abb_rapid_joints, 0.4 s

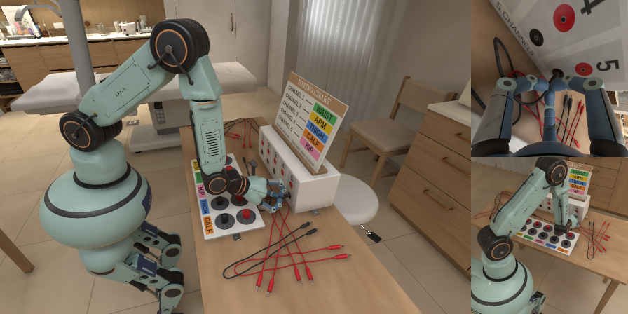R joints 28 42 128 149 57 -114, 505 -174 40, 85 1 -53, 27 -87 42, 6, tips 0 -10 133, 10 6 132, -10 6 133. Torso joints 272. Base. Camera 232 -704 612, 18 80 -57, 97 -24 -2
MoveAbsJ [27.8,41.6,128.1,149.1,57.4,-114.0], vmax, fine, tool0;
g_MoveTo 5.8;
Set_thumb [0.0,-10.0,133.2];
Set_index [9.5,5.5,132.3];
Set_middle [-10.1,5.9,133.3];
Set_torso [272.1];
Set_base [0.0,0.0,0.0];

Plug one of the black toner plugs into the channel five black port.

MoveAbsJ [26.8,42.0,125.7,149.5,55.4,-112.9], vmax, fine, tool0;
g_MoveTo 0.0;
Set_thumb [0.0,-3.0,128.3];
Set_index [-0.1,-0.1,126.1];
Set_middle [-0.2,0.2,125.8];
Set_base [-0.3,0.0,0.0];
